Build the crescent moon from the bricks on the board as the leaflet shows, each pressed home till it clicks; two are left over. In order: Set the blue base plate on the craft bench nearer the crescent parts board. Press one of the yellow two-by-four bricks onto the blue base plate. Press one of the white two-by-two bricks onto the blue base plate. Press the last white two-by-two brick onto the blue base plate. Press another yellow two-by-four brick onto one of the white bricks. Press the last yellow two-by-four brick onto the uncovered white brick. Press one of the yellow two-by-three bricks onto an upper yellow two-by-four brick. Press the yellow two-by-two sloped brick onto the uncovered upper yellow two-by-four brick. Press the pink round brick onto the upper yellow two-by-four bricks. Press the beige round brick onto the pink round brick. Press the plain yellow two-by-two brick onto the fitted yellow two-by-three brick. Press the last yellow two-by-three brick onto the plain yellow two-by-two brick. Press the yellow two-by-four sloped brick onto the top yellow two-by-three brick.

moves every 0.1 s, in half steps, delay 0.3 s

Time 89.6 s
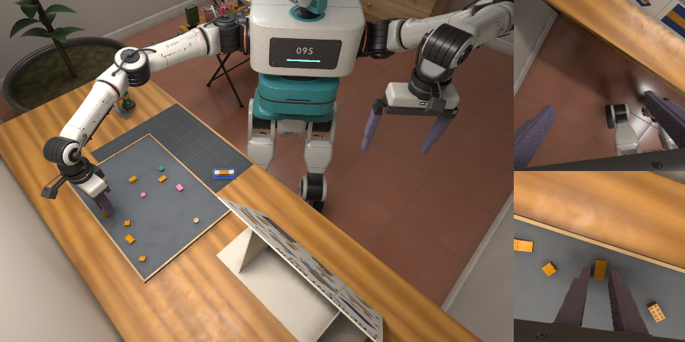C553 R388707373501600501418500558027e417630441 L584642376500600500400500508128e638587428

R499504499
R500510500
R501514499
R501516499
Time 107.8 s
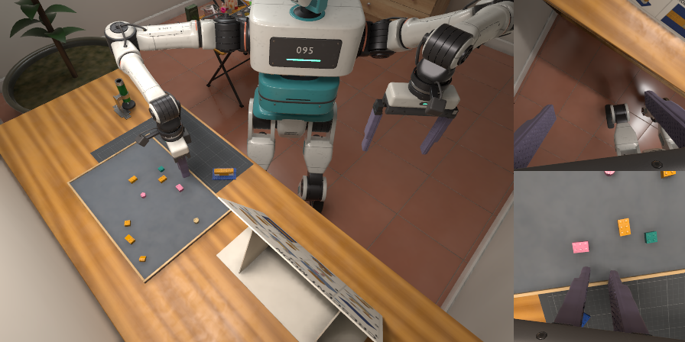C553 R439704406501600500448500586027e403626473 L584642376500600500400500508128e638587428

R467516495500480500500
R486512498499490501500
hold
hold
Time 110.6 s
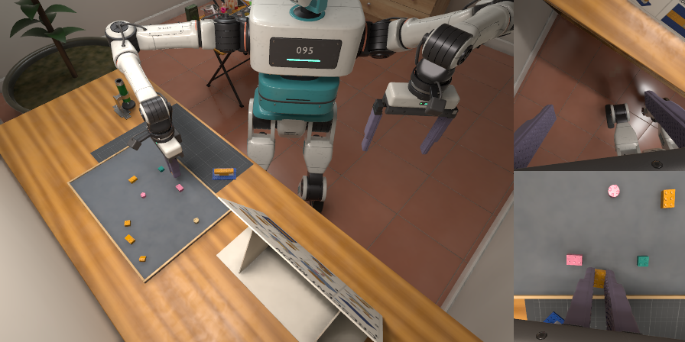C553 R441703406499600500446500584015e404625470 L585642376500600500400500508128e638587428

R595498511500538497500
R594500512500538500500
R590502511500536500500
R578506509500530497500
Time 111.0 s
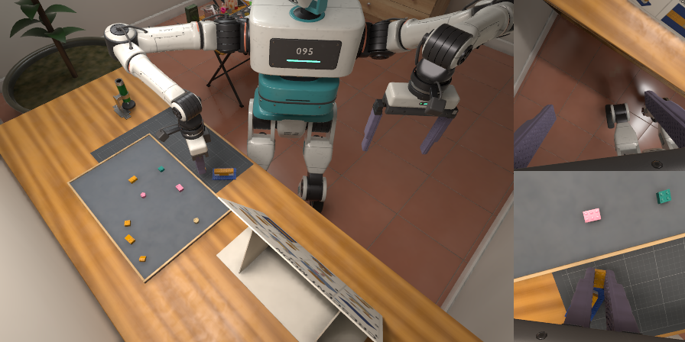C553 R465703409499600500475500597015e408622459 L584642376500600500400500508128e638587428

R561512507500524497500
R537514504499516499500
R514514502500508500500e506498487
R503510500501504499500e504494496
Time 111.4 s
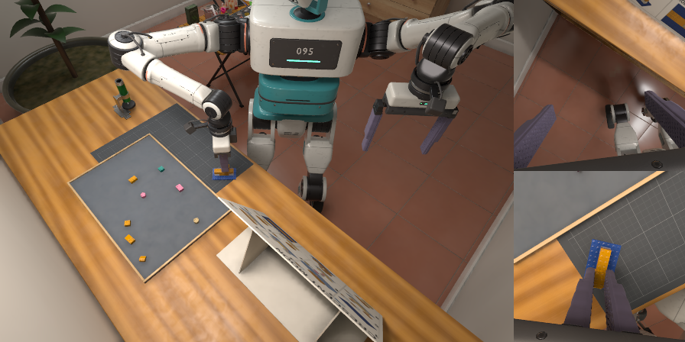C553 R479704411500600500494500600015e415620446 L584642376500600500400500508128e638587428

Re500498500
hold
hold
R497506500
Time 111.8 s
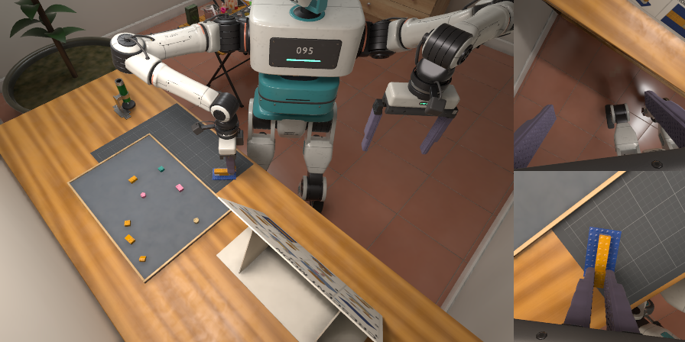C553 R481706411500600501499499600015e416620444 L584642376500600500400500508128e638587428

R497512500
R500516500
R500520500
R500520500500500500500
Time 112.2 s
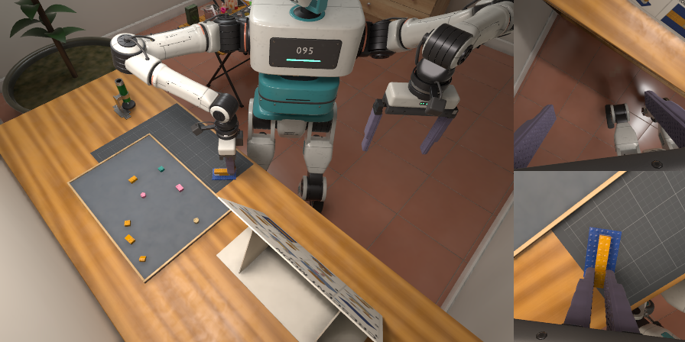C553 R481707411500600500499500600015e416620444 L585641376500600500400500508128e638587428

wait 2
R500514500
R500506500
R500504500
R500500500500500500512
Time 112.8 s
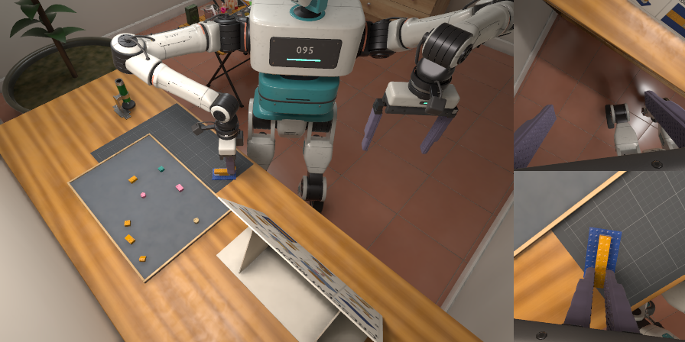C553 R481707411500600500499500600015e416620444 L585642377500600500400500508128e638587428

hold
hold
hold
hold
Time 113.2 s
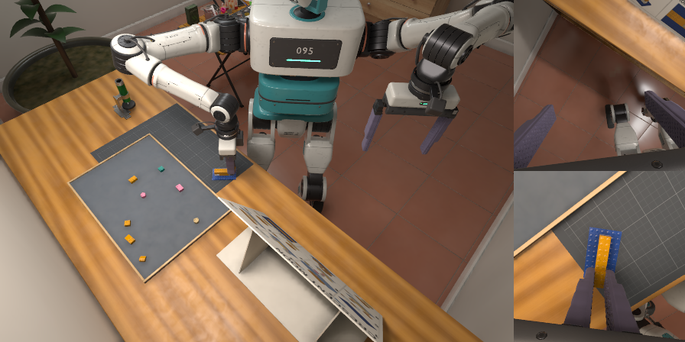C553 R481707411500600500499500600015e416620444 L585642376500600500400500508128e638587428

hold
R500488500
R500474500
R500468500
R500472500
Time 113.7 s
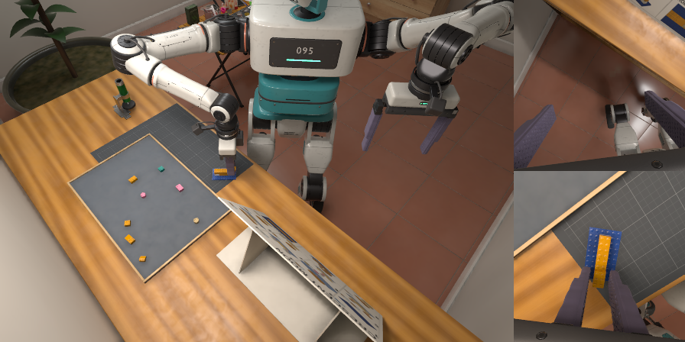C553 R481707411500600500499500600027e416620444 L584642376500600500400500508128e638587428

R500484500
hold
hold
hold
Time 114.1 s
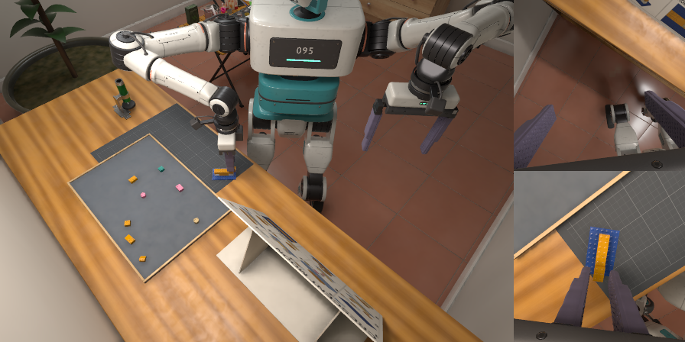C553 R481700411500600500499500600027e416618445 L584642376500600500400500508128e638587428

B500500504
B500500515
B500500530
R501500499 L503500500 B500500544
B500500556
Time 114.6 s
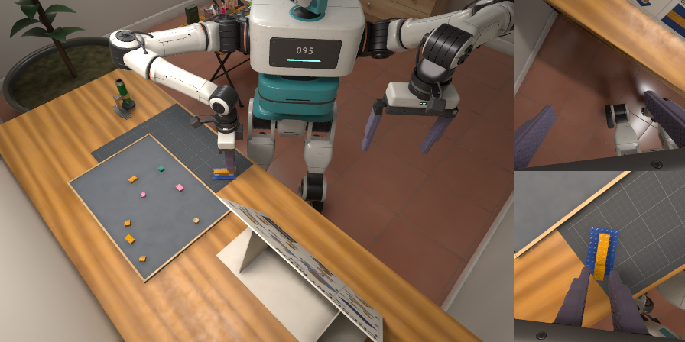C553 R482700411500600500498500600027e417618443 L585642377500600500400500507128e639587430

R503500500 L501500501 B500500565
L501500502 B500500569
B500500568
B500500564
